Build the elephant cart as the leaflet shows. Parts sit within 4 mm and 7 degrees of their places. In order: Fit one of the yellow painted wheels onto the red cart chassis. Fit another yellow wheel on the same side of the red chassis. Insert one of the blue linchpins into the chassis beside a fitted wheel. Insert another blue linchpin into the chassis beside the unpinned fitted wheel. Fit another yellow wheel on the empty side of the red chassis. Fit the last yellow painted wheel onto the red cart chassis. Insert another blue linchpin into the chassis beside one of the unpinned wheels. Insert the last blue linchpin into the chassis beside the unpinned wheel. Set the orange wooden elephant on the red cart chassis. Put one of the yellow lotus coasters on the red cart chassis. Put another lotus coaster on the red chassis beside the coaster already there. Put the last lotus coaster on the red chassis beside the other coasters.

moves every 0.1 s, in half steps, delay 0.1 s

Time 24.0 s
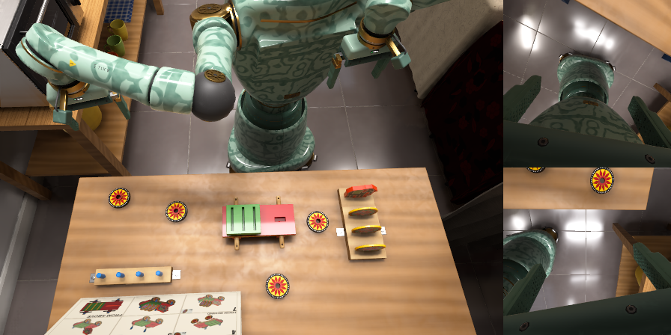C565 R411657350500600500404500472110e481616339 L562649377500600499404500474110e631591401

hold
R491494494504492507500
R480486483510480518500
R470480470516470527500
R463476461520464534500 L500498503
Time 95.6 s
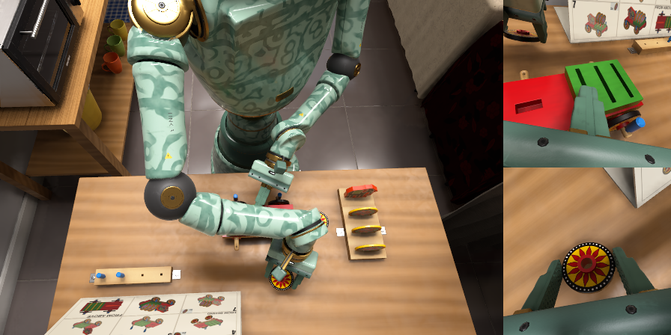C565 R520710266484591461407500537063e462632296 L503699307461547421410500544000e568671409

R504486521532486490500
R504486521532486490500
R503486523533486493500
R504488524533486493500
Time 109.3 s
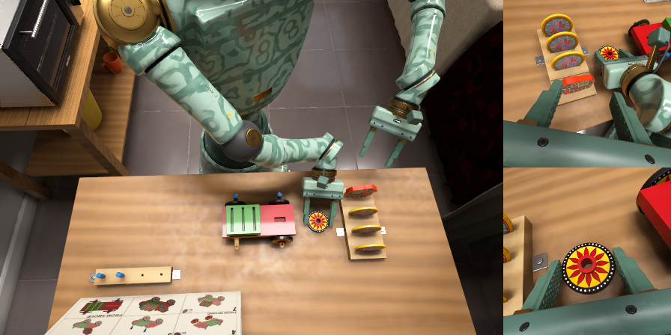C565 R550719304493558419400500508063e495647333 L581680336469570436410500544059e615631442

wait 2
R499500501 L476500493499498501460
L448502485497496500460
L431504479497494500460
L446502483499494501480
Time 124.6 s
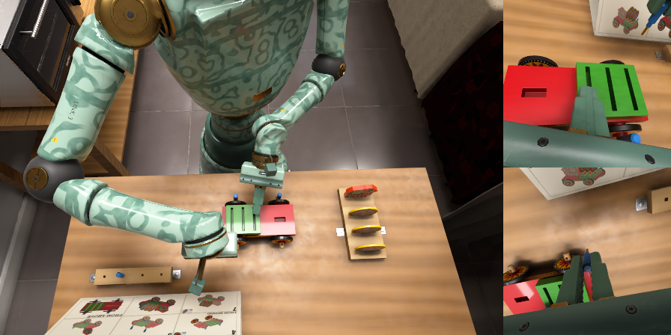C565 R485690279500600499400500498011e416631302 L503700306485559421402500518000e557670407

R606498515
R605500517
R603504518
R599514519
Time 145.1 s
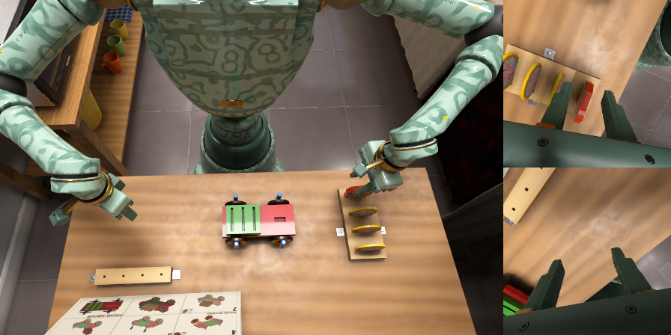C565 R422683304501600500415501553060e369629354 L570684321482598497483500599038e623611378

L554530520504520476500
L537532511501516482500
L520528506501510487500
L506520503500504494500
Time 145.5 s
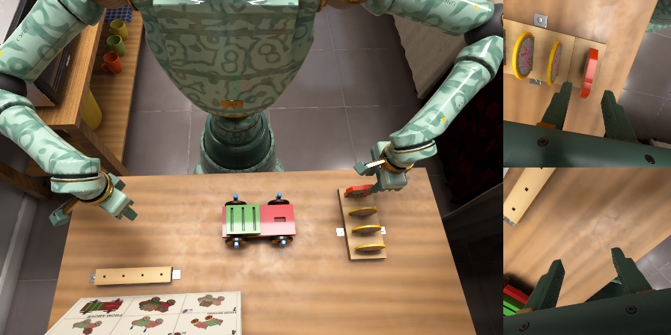C565 R422682304501600500415501553060e369629354 L580690324498600500497500600038e623611379

hold
L499502501
hold
hold
L497518500
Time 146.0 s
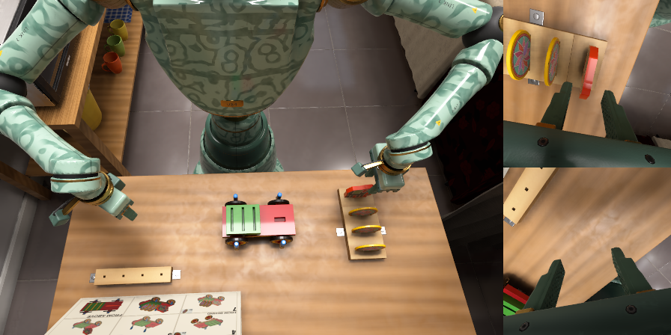C565 R422682304501600500415501553060e369629354 L581693324500600500498500600038e623613379

L493536501
L493542501
L496540501500498500500
L500538500
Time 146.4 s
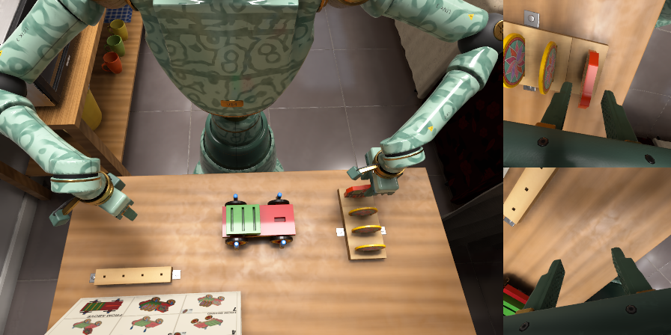C565 R422682304501600500415501553060e369629354 L579700324500600500498500600038e621617377

L500532500
L501518501
hold
hold
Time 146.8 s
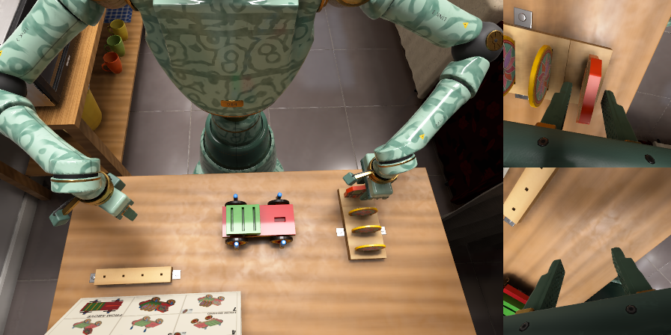C565 R422682304501600500415501553060e369629354 L579706324500600500497500600038e620620376

L500498500500500500462
hold
hold
L499500501
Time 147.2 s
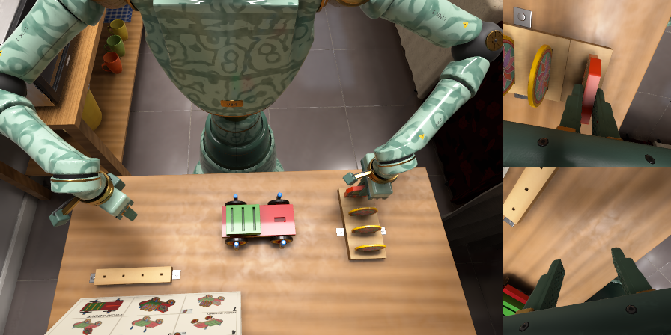C565 R422682304501600500415501553060e369629354 L579706324500600500497500600011e620620376

hold
hold
hold
L500480500
L496460499
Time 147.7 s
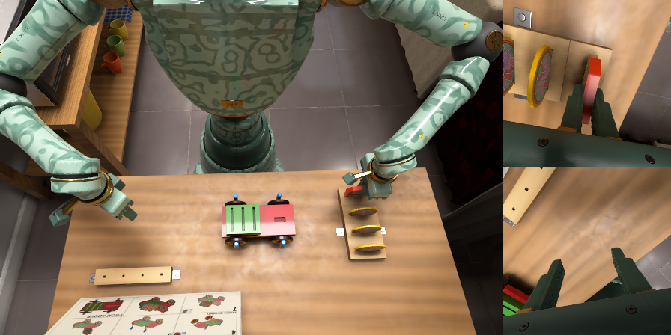C565 R422683304501600500415501553060e369629354 L579704324500600500497500600011e621619377

L476450490
L455448483
L432452475501500499500
L415456469
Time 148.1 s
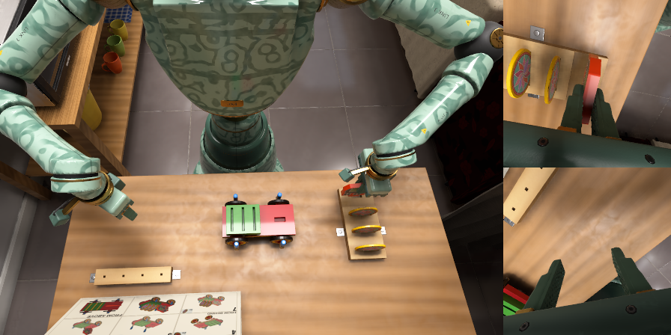C565 R422682304501600500415501553060e369629354 L570693321500600500497500600011e619619372

L407460466e463520427
L409466466
L409468466
L407470466
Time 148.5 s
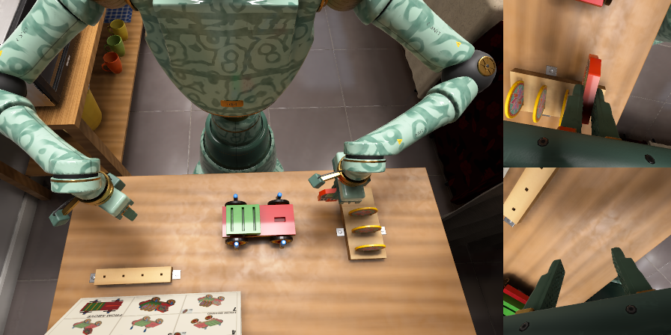C565 R422682304501600500415501553060e369629354 L549685314501600501497499600011e609623355

L407474466500498500500
L407482466
L412498466
L421516472
